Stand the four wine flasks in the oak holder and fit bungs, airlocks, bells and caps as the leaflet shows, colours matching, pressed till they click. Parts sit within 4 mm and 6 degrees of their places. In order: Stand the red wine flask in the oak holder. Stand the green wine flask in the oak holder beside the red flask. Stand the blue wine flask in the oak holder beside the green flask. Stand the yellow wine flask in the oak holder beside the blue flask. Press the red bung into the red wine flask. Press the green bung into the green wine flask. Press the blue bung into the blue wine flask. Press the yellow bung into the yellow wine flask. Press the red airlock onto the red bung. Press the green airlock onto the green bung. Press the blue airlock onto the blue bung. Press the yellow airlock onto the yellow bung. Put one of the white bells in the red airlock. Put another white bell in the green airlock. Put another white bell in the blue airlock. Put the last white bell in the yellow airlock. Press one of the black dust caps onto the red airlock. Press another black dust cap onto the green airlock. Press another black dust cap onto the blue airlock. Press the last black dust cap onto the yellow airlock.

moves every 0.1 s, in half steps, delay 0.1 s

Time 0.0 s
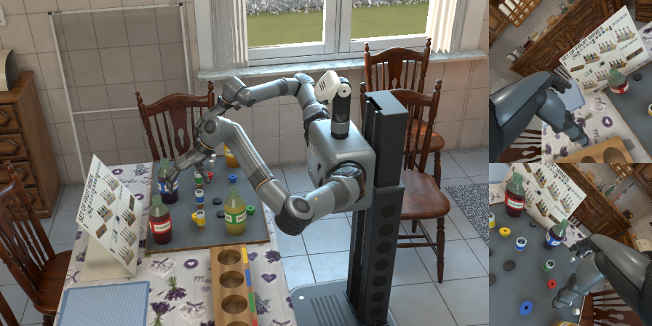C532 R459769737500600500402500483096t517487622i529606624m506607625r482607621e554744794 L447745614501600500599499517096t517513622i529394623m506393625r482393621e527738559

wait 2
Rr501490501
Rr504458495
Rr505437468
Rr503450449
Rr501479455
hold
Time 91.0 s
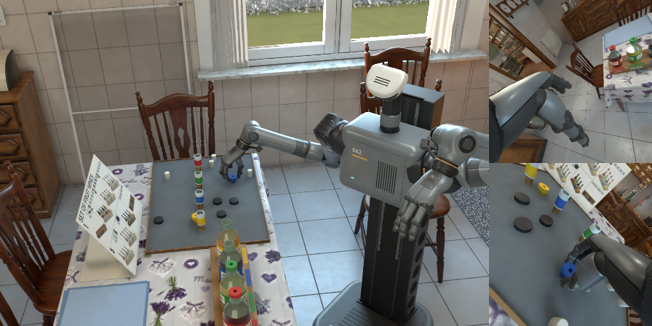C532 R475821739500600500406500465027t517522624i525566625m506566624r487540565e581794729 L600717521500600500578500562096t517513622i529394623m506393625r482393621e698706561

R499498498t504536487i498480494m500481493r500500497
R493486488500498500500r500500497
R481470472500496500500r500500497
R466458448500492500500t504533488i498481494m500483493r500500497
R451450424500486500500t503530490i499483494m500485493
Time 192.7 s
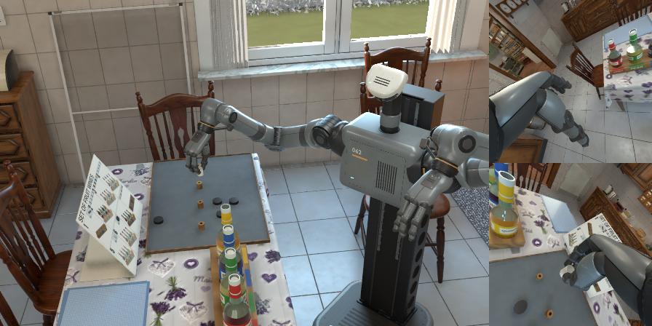C532 R451764666500600500435500424011t516532623i525560625m506559624r486543556e522771728 L600717521500600500578500562096t517513622i529394623m506393625r482393621e698707561

R547470382497466500500t502513496m500496498
R548472381497468500500e456460468
R549474383497470500500
R552476383497472500500
R550478387497474500500
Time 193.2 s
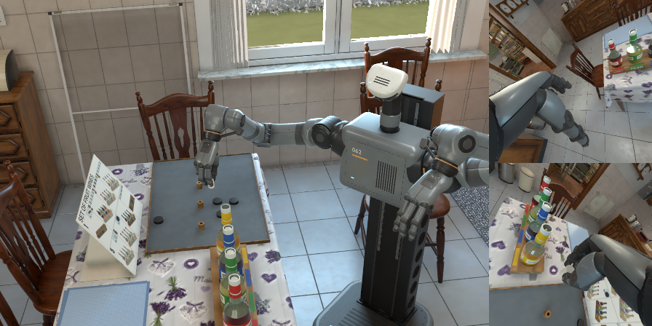C532 R465756631500600500463500407011t517532623i525560625m506559624r486543556e507758717 L600717521500600500578500562096t517513622i529394623m506393625r482393621e698706562

R546484398497478500500
R539492413497484500500
R529502438497490500500
R515508464497494500500
R507508482t502511497i499492497m500497499
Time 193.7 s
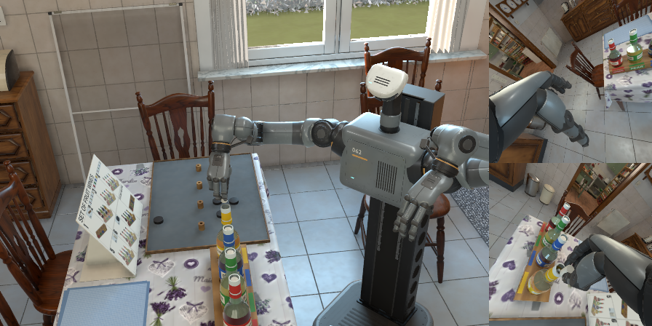C532 R476754609500600501479501402011t517532623i525560625m506559624r486543556e500752706 L600717521500600500578500562096t517513622i529394623m506393625r482393621e698706562

R502504493t501509497i499493497m500498499
hold
R500502500m500497499
Rt502512497i499492498m500496499
Rt502514496i499491497m500495498
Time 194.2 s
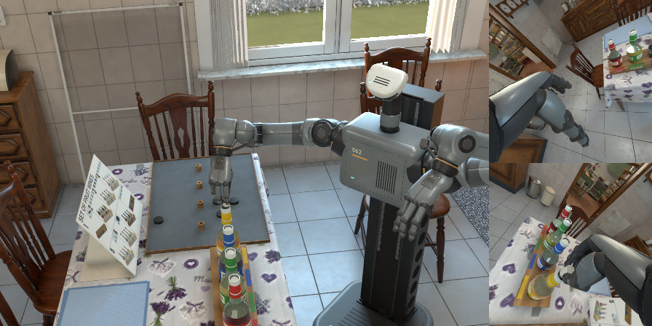C532 R476755608501600500479500402012t516531623i525560624m506559624r486543556e500753706 L600717521500600500578500562096t517513622i529394623m506393625r482393621e698706562

R498500501498500501500t502515496i499490497
R498504504492500506500t502514496
R499508506487500510500t502513496
R501514504
R501518502t502512497i499491497m500496499
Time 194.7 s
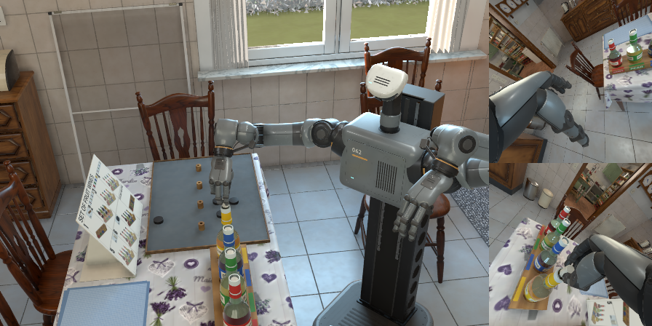C532 R476756608496600494479493402011t516532623i525560625m506559624r486543556e503756710 L600717521500600500578500562096t517513622i529394623m506393625r482393621e698706562

R499516498
R499512498t502511497
R500506500i499492497m500497498
Rt502510497
hold
